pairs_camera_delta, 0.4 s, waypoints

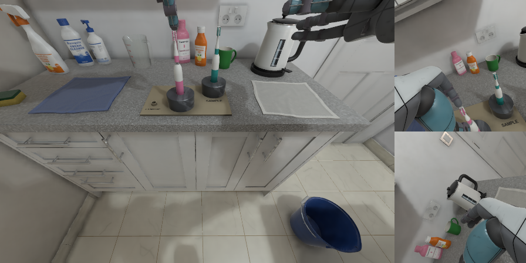R 227 -250 294, -73 -37 58, 68 -26 69, 119, tips 21 -14 152, 30 130 154, 6 130 155. L -56 -261 296, 16 61 78, 16 76 -63, 20, tips 21 -30 153, 23 -86 154, 8 -54 93. Base. Camera 308, 0 -68 -73

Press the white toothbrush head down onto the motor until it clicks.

R: position x=+0 y=+0 z=+0 thumb thumb_x=+0 thumb_y=+0 thumb_z=+0 | L: position x=+0 y=+1 z=+2 rotation rx=+0.1 ry=+0.3 rz=+0.4 grip=-1 thumb thumb_x=+0 thumb_y=+0 thumb_z=+0 index index_x=+0 index_y=+0 index_z=+0 middle middle_x=+0 middle_y=+0 middle_z=-1
